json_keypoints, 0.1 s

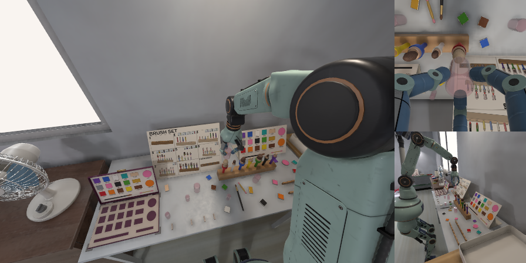R 438 -39 228, -2 -1 -100, 50 86 -1, 29, tips 0 -23 146, 19 11 146, -19 11 146. Base. Camera 56 193 730, 73 -15 -67, -20 -98 0
{"arm": {"points": [440.2, -38.7, 347.5, 425.9, -60.5, 227.8, 450.6, -18.1, 227.2], "thumb": [0.0, -23.0, 146.0], "index": [19.2, 10.9, 146.5], "middle": [-19.5, 11.2, 146.1]}, "base": [0.0, 0.0, 0.000]}

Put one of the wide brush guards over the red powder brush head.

{"arm": {"points": [441.6, -41.1, 332.6, 429.9, -58.3, 213.2, 447.3, -28.5, 212.2], "thumb": [0.0, -14.5, 143.0], "index": [8.2, 4.4, 142.0], "middle": [-10.0, 4.7, 141.6]}}
